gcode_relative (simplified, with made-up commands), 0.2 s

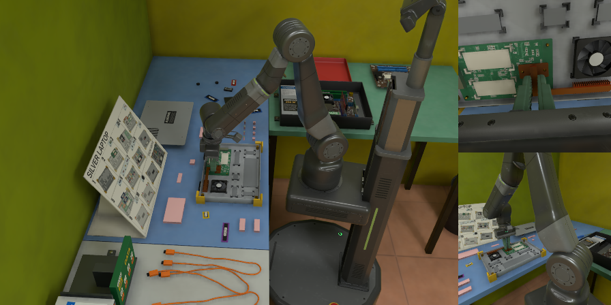R 443 121 32, 0 0 -100, -18 98 0, 8. Base. Camera 95 1314 1151, 18 -74 -65, -97 -24 0

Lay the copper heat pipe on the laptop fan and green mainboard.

G91 G1 X-0.1 Y-0.7 Z-0.1 A0.0 B0.0 C0.0 S23.2
